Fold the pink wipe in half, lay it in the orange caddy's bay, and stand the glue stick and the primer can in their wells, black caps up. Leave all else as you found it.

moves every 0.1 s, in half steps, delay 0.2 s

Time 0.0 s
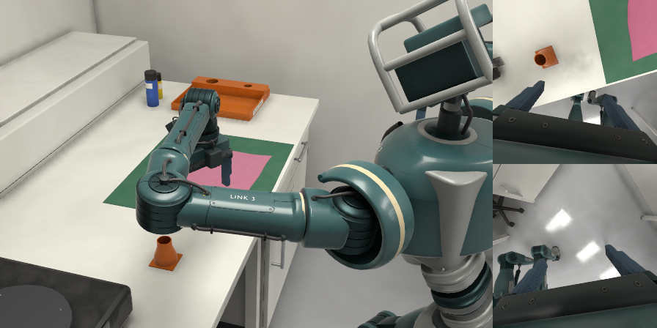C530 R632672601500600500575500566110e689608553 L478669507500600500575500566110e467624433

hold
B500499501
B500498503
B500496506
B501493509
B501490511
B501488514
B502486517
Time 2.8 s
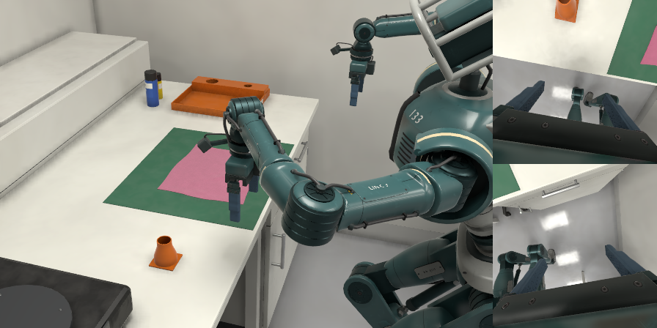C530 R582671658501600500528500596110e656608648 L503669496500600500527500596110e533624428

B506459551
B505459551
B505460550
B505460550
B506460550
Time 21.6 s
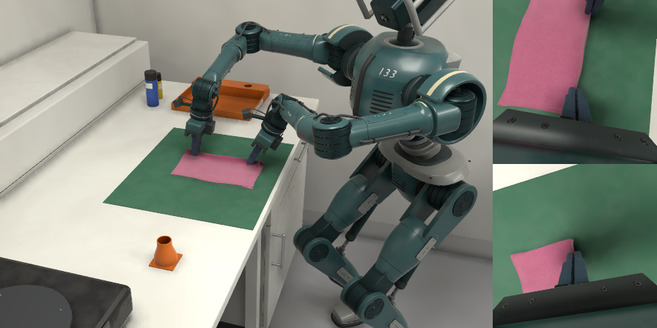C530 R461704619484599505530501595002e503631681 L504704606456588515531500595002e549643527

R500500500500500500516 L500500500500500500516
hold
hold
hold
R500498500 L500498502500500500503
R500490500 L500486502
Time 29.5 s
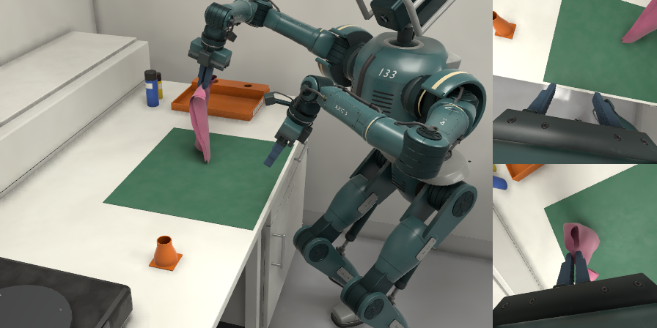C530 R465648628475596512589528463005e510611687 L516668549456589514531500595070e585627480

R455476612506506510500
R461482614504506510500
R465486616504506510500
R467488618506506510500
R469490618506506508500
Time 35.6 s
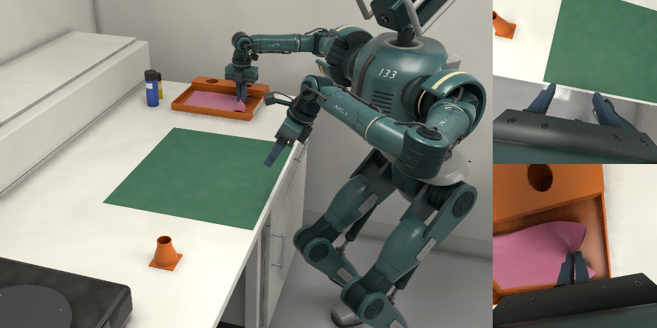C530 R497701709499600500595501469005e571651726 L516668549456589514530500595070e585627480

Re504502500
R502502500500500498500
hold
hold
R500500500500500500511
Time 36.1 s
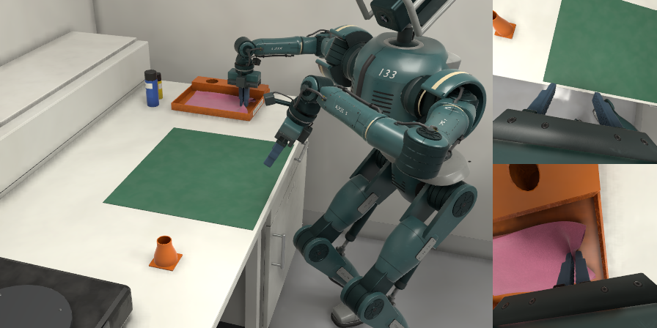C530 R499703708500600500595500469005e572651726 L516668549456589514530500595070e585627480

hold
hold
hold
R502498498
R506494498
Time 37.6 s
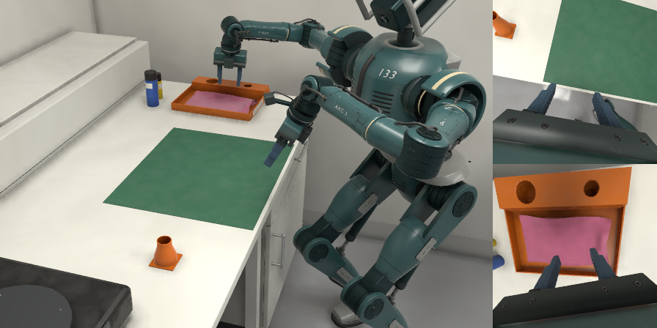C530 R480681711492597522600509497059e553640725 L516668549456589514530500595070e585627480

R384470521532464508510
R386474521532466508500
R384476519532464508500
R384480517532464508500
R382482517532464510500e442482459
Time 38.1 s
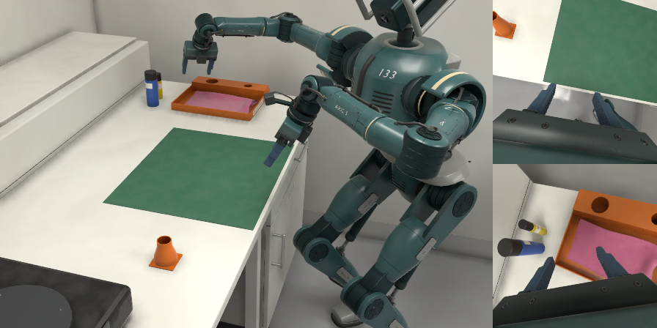C530 R450673716475587543594511532078e534634716 L516668549456589514530500595070e585627480

R382486519532464510500e446480457
R384488517530464510500
R388492517528466508500
R406496513526472506500
R434498509520480506500
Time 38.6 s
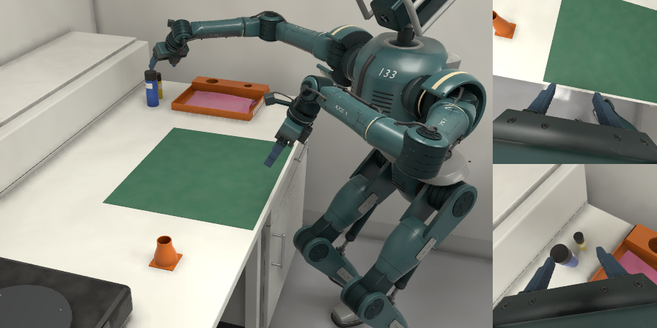C530 R419669720454571554579504561078e518630704 L516668549456589514530500595070e585627480

R462500506510488504500
R484500506504494502500
hold
hold
hold
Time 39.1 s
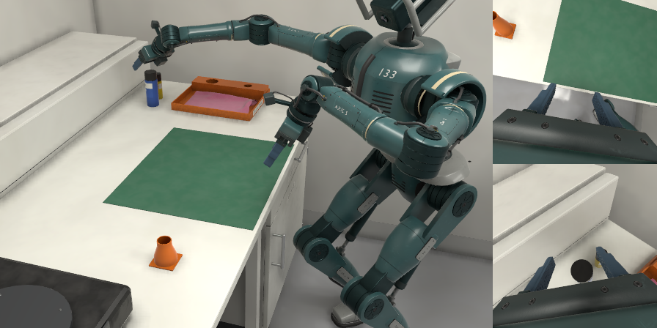C530 R410669722447565555572499569078e513630698 L516668549456589514530500595070e585627480

R500500502502500504500
R500498502506500506500
R500500504506500508500
R500500504506500508500
hold
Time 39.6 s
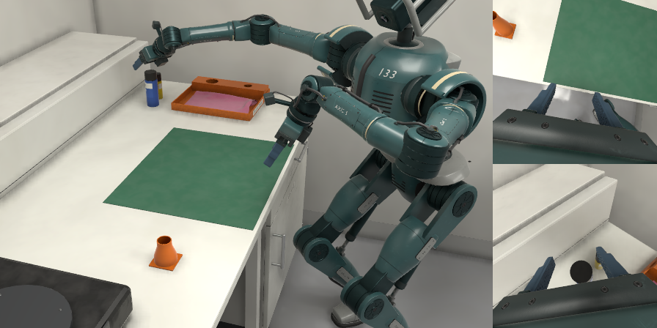C530 R410669722445561557572500569078e514631699 L516668549456589514530500595070e585627480

hold
hold
R500500500498502498500
R500500498496502494500
R500500496494500492500
R502500498494500494500
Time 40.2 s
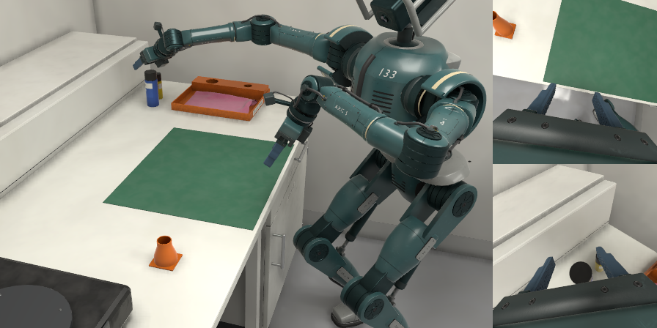C530 R410669722445561558573500569078e514631699 L516668549456589514530500595070e585627480

R502500498496500496500
R500500500
hold
hold
R500500500502500502500
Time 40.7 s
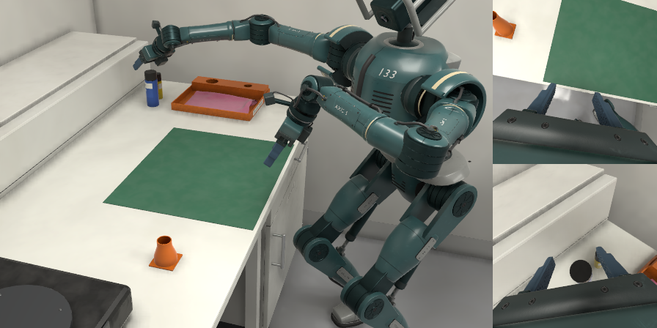C530 R410669722447564556573500569078e513630698 L516668549456589514530500595070e585627480

R500500500504500506500
R500500502506500508500
R498500502506500506500
R498500500504498504500
hold
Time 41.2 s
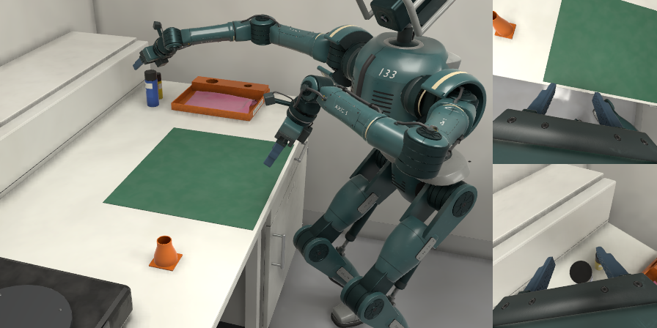C530 R410669722445560558573500569078e514631700 L516668549456589514531500595070e585627480

hold
hold
R500500500498502496500
R502500500494502494500
R500500498494500492500
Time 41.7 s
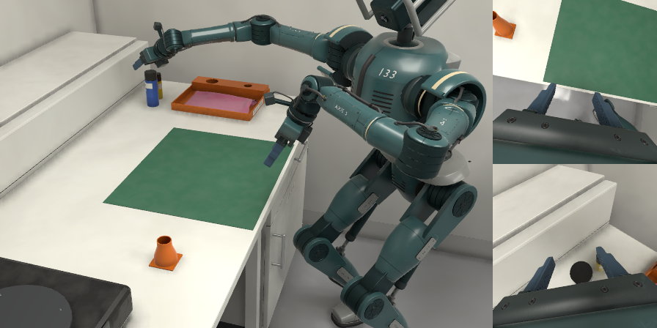C530 R410669722445560558573500569078e514631700 L516668549456589514530500595070e585627480

R500500500494500494500
R500500498496500496500
hold
hold
hold
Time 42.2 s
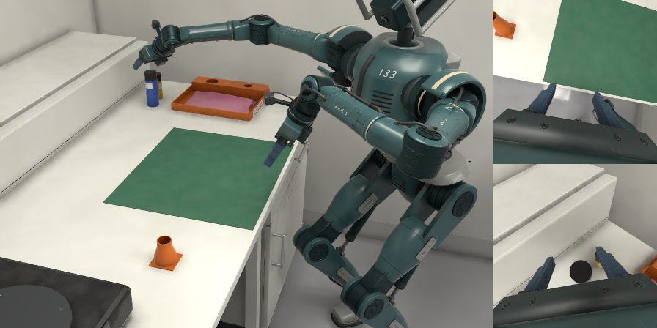C530 R410669722447564556572500569078e513630698 L516668549456589514530500595070e585627480

R502504504500510500495
R504510506500520500489
R508518506500534500500
R510524508500542500495
R510536506500538500500
R508546504500528500497
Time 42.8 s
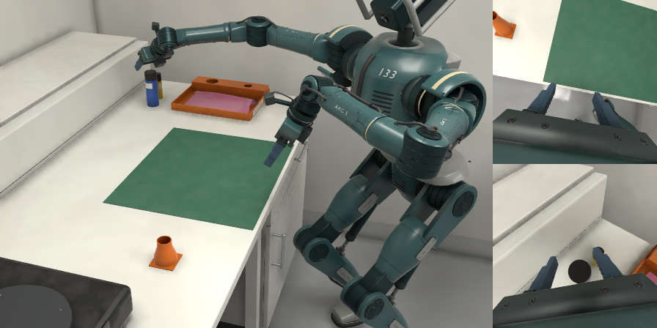C530 R411672723458565564584500555063e507632690 L516668549456589514530500595070e585627480

R504554502500516500500
R500558500
R500554500
R500546500
R500530500
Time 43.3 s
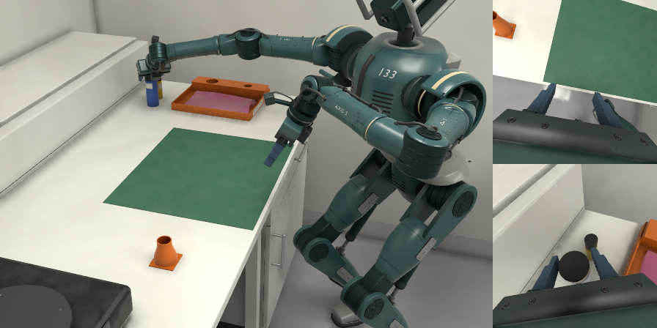C530 R412685724470564571592500539059e503639680 L516668549456589514530500595070e585627480

R500516500500500500460
R500506500500500500460
R500502498500500500460
R500500500500500500460
R500500500500500500490
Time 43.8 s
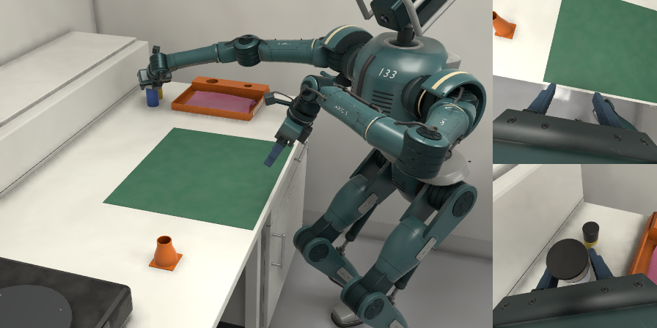C530 R412691724470564571592500539044e502641678 L516668549456589514530500595070e585627480

R500500500500500500490
R500500500500500500490
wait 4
R500488500500498500500
R504474500
R512450504500496500500
R522430506500492500500
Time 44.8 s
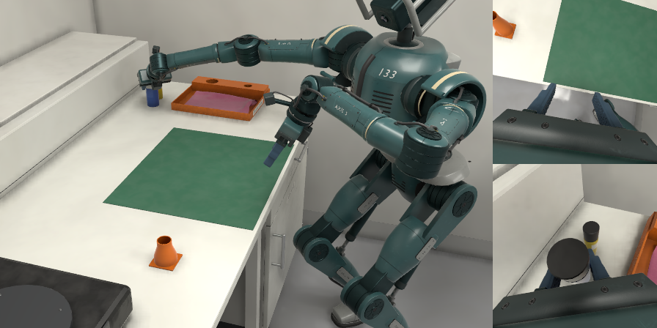C530 R412689724470564570592500540043e503640681 L516668549456589514530500595070e585627480

R540420510500490502500
R556424513500490502500
R572436523500490500500
R582448529500490498500
R590464537500490500500
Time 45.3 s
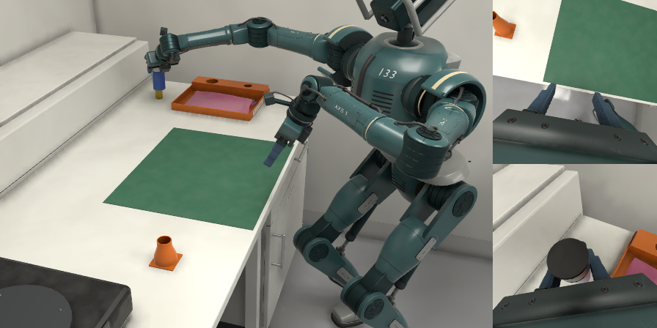C530 R424670727463564567588500548043e518631704 L516668549456589514531500595070e585627480

R592476541502490500500
R593486549502490500500
R589492555500490500500
R583498561500490498500e594540535
R575502565500490498500
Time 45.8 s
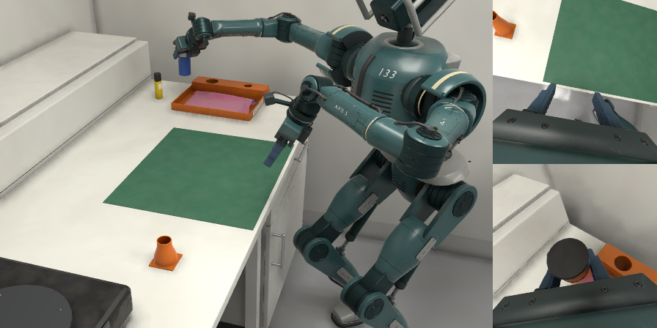C530 R446664737457564564583500555043e544637722 L516668549456589514531500595070e585627480

R563504563500492500500
R549504557500492500500
R532502542
R518502526
R508500512
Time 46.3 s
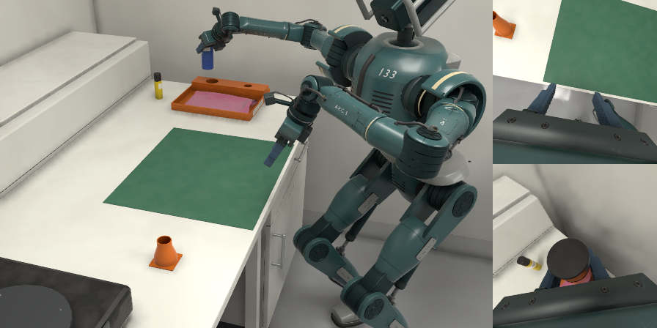C530 R463665753452564560578500562043e563644726 L516668549456589514531500595070e585627480

hold
R500498500500498500500
hold
hold
R500512498e498510498
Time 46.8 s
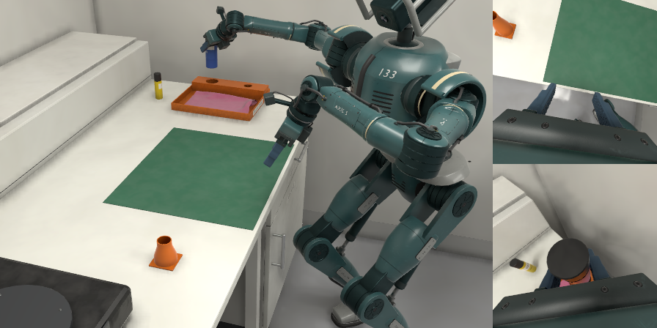C530 R464665755452564560578500563043e564644726 L516668549456589514530500595070e585627480

R500526498
R500542498
R502548500
R502540500
R500526500
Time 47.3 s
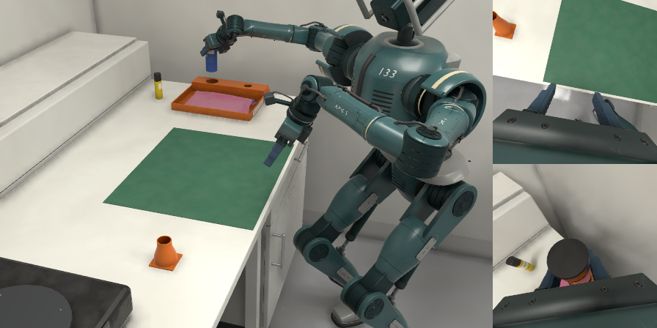C530 R464672755452564560578500563043e565645726 L516668549456589514531500595070e585627480

hold
hold
hold
hold
R500500500
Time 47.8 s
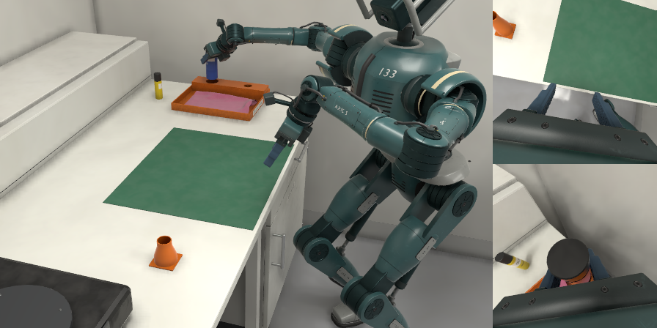C530 R464677755452564560578500563043e565645726 L516668549456589514530500595070e585627480

R500504500
R502508500500502498500
R502510500
R500512500
R500512500
R500510500e504506500
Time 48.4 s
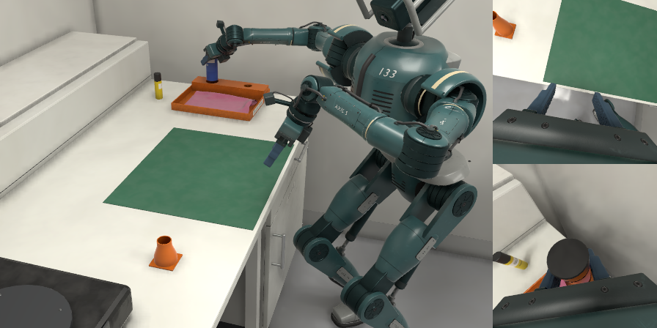C530 R464679755453565560578499562043e565645726 L516668549456589514530500595070e585627480

R502508500e504506500
R502510500e504504500
R500510500e502500500
R500510500e502500500
R500510500e500500500
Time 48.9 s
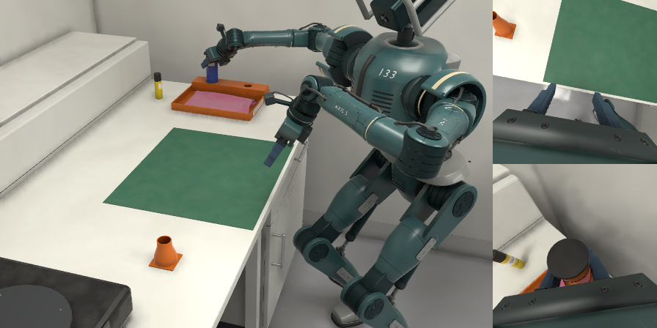C530 R465682755453565560578499562043e565646726 L516668549456589514530500595070e585627480

R500510500e502502500
R500510500
R500510498
R500510498
R500510500
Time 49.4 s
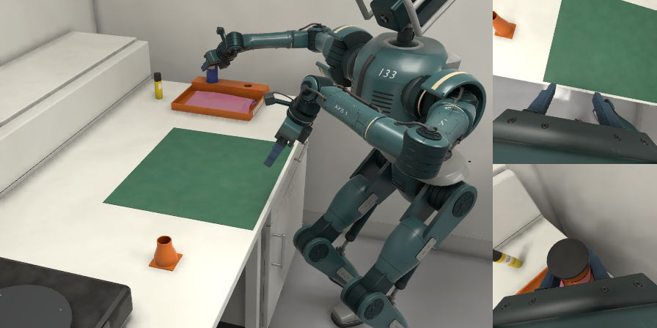C530 R465685755453565560578499562043e565646726 L516668549456589514530500595070e585627480

R500510500
R500510500
R500510500
R500510500
R500510498
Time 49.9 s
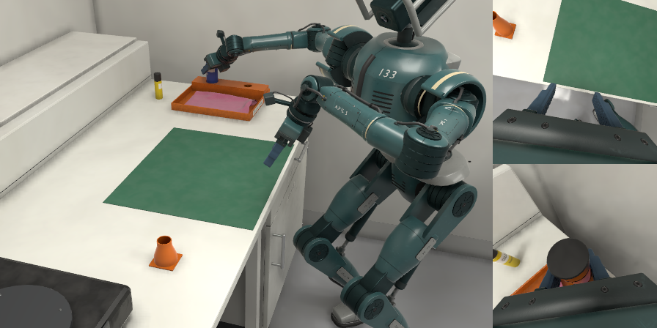C530 R464688755453565560578499562043e565646726 L516668549456589514530500595070e585627480

R500508498
R500506500
R500502500
hold
hold
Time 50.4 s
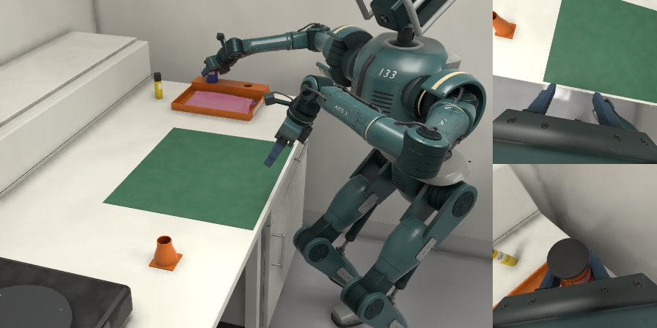C530 R464690755453565560578499562043e565645726 L516668549456589514530500595070e585627480

R500500500500498500520
hold
R502500500500500500500
hold
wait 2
R500494498
